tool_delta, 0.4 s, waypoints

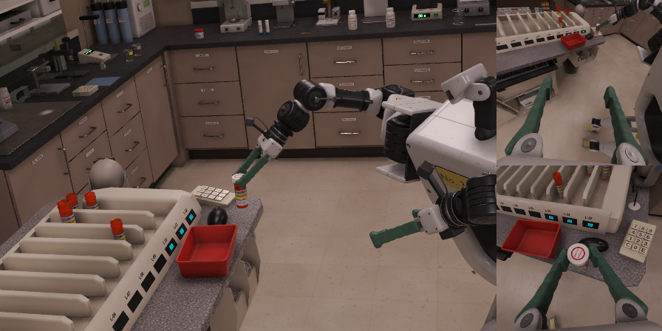R -128 877 1972, -72 68 -14, -19 0 98, 39. L 224 714 1278, -51 53 68, 80 0 60, 111. Camera 1030, -5 39 92, 99 12 0

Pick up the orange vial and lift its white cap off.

R539420491516500485461 L519473587507504496492
